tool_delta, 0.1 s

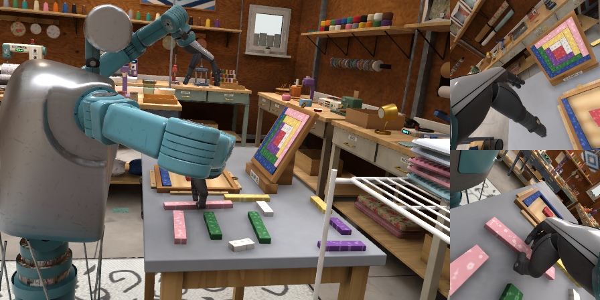R -41 406 1051, 0 100 0, -28 0 96, 11, tips 17 28 106, 18 65 107, 6 43 71. L -71 99 1413, 0 100 0, -88 0 -48, 96, tips 15 12 123, 21 -106 124, 4 -106 125. Base. Camera 411, 2 23 97, 100 -8 0

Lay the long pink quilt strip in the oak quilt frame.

R500500496500500500489t500503499i500496499m500500498 L500500500 B500500500
